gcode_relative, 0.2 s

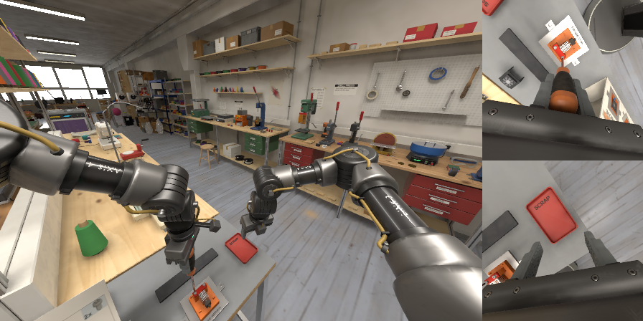R 560 -249 147, 31 0 -95, 0 -100 0, 70. L 479 -4 211, 0 0 -100, -90 44 0, 29. Base. Camera 136 -34 673, 85 -33 -40, -36 -93 0

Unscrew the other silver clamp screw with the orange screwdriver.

T2 G91 G1 X0.0 Y0.0 Z0.0 A0.0 B0.1 C-22.9 S0.0
